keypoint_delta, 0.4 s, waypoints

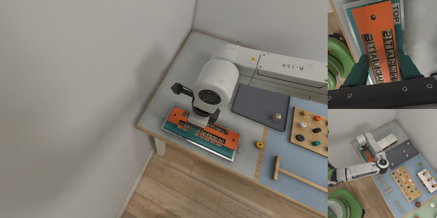R 106 490 184, 0 100 0, 44 0 90, 58. Base. Head 11 64. Camera 1350, 0 90 43, 100 0 0

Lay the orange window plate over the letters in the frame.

R500505499505499509496499492 B500500500 E501500
